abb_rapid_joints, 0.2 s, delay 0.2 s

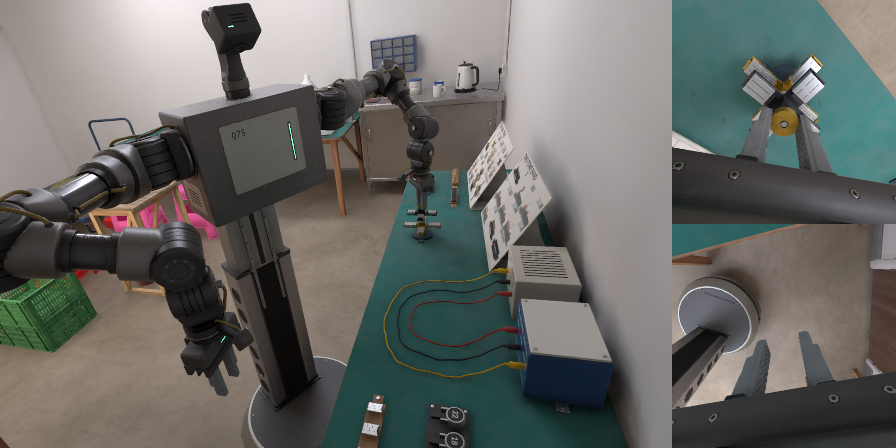R joints 97 51 -115 124 -71 -7 -54, 414 -332 217, 0 0 -100, 56 -83 0, 33. L joints 73 111 -118 120 -48 -15 155, 132 586 135, 0 0 -100, -89 46 0, 27. Torso joints 874. Base. Camera 979 -441 780, -72 52 -46, 64 76 -13
T_ROB_R: MoveAbsJ [97.2,51.1,-114.8,124.0,-71.2,-6.8,-53.5], vmax, fine, tool0;
T_ROB_R: g_MoveTo 33.0;
T_ROB_L: MoveAbsJ [73.2,110.7,-118.2,120.4,-48.1,-15.1,155.2], vmax, fine, tool0;
T_ROB_L: g_MoveTo 27.3;
Set_torso [874.3];
Set_base [0.0,0.0,0.0];

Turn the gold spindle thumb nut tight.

T_ROB_R: MoveAbsJ [96.4,51.0,-115.0,123.5,-70.7,-7.5,-54.0], vmax, fine, tool0;
T_ROB_L: MoveAbsJ [75.5,110.3,-120.6,119.8,-48.0,-15.7,151.0], vmax, fine, tool0;
T_ROB_L: g_MoveTo 0.0;
Set_torso [880.0];
